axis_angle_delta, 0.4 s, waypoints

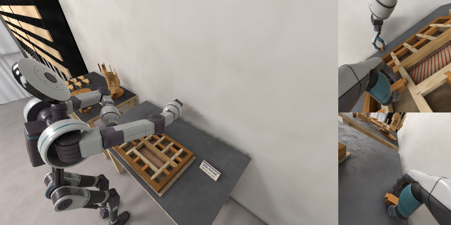R 912 -27 809, 0 0 -100, 28 96 0, 33, tips 21 32 153, 34 85 154, 9 85 155. L 433 -43 849, -1 1 -100, -100 3 1, 19, tips 21 -38 153, 33 -78 154, 9 -77 154. Base. Camera 72 -908 1848, 53 57 -63, 69 -72 -6

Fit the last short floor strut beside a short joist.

right position: 0.0 -0.1 -0.1; gripper: 3.3; thumb: 0.0 -0.1 0.0
left position: 0.0 0.0 -1.3; rotation: -0.81 -0.57 -0.15 0.1; gripper: 0.4; thumb: 0.1 -1.4 -0.4; index: -0.1 0.7 -0.2; middle: -0.1 0.8 -0.3
base: 0.0 0.0 0.0
